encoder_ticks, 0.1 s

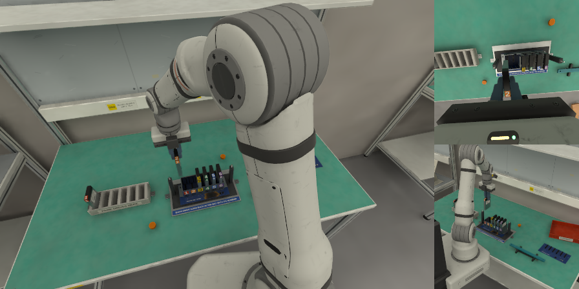R joints -34 19 111 0 51 23, 453 261 251, 0 -1 -100, 19 -98 1, 13. Torso joints 564. Base. Camera 3 146 775, 68 -4 -73, -5 -100 0
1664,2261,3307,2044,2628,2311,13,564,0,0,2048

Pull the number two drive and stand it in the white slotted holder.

1602,2303,3253,2042,2643,2374,0,564,0,0,2048
